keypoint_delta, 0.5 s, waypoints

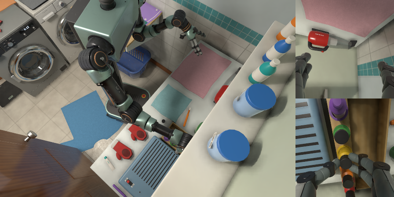R 204 1081 104, 7 100 -1, 69 -4 73, 14, tips 0 -16 145, 12 15 147, -12 15 146. L 346 886 726, 72 64 -25, 33 0 95, 126, tips 0 75 145, 12 -74 147, -12 -74 147. Base. Camera 2033, 0 93 37, 100 0 0

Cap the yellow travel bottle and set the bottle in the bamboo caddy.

R500500500487502486513500513t500489500i500511500m500511500 L500500500 B500500500
